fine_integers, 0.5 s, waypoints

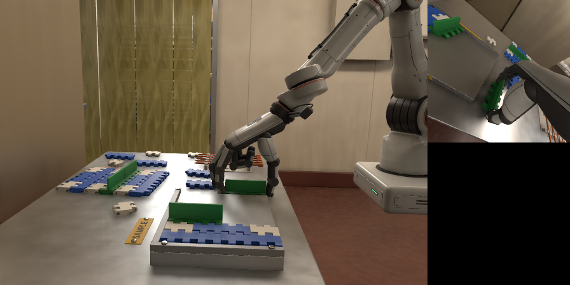R 563 275 21, 0 0 -100, 100 -1 0, 95, tips 22 10 176, 34 126 178, 9 126 178, -14 57 89, -30 56 81. Base. Camera 605 1213 315, 4 -98 -19, -100 -5 2
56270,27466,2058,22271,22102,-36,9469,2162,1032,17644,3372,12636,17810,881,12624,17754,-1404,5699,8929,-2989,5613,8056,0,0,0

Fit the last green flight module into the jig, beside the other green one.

55341,35202,7895,22315,22041,-145,8001,2164,2640,17624,3264,11757,17817,878,11812,17741,-1388,5816,8248,-2977,5787,7500,-71,-48,-1
